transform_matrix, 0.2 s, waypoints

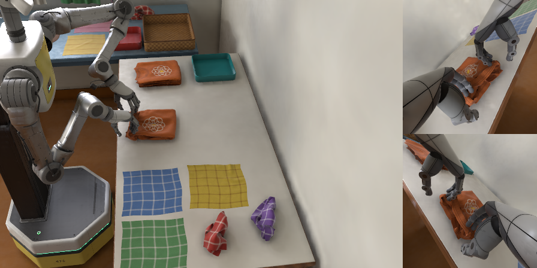R 417 -102 46, 6 3 -100, 92 38 7, 41, tips 14 22 134, 25 79 135, 7 80 135, -11 80 131. L 424 41 45, 6 -4 -100, -87 49 -7, 41, tips 14 -22 134, 25 -79 135, 6 -79 135, -11 -80 132. Base. Camera 545 -1497 1288, 11 73 -68, 99 -14 2
right matrix: -0.380 0.923 0.065 0.417 0.925 0.379 0.033 -0.102 0.006 0.072 -0.997 0.046; gripper: 0.041; thumb: 0.014 0.022 0.134; index: 0.025 0.079 0.135; middle: 0.007 0.080 0.135; ring: -0.011 0.080 0.131
left matrix: -0.492 -0.869 0.057 0.424 -0.871 0.490 -0.037 0.041 0.004 -0.068 -0.998 0.045; gripper: 0.041; thumb: 0.014 -0.022 0.134; index: 0.025 -0.079 0.135; middle: 0.006 -0.079 0.135; ring: -0.011 -0.080 0.132
base: 0.000 0.000 0.000

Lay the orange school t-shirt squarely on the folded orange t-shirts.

right matrix: -0.404 0.914 0.040 0.411 0.915 0.404 0.013 -0.103 -0.004 0.041 -0.999 0.047; gripper: 0.042; ring: -0.011 0.080 0.132
left matrix: -0.507 -0.862 0.033 0.417 -0.862 0.506 -0.023 0.043 0.004 -0.040 -0.999 0.046; thumb: 0.014 -0.021 0.134; index: 0.025 -0.080 0.135; ring: -0.011 -0.079 0.132
